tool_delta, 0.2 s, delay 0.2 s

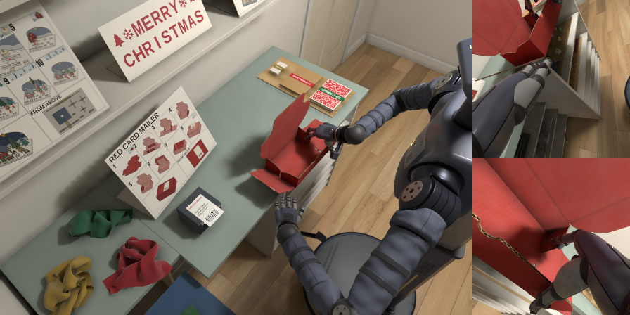R 348 1132 943, 7 96 29, -79 -12 60, 96, tips 15 -13 123, 25 106 124, 5 107 125, -10 40 66, -21 39 60. L 189 1166 580, 2 99 11, -14 11 -98, 30, tips 55 -104 74, 27 -143 96, 4 -153 102, -17 -143 100, -39 -121 88. Base. Camera 2033, 0 79 61, 100 0 0

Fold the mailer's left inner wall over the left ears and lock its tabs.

R500499503502499499493t500501501i493493502m508496500r500500500l500500500 L423454498509504529500t501500500i500500500m500499500r500498497l500498497 B500500500
